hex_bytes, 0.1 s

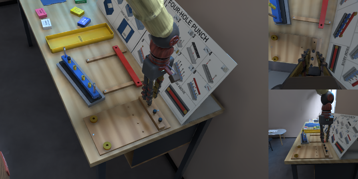R 131 781 651, -1 100 0, 80 1 60, 23. Camera 869, 7 76 65, 100 -9 0

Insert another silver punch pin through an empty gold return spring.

800800800800800800D31
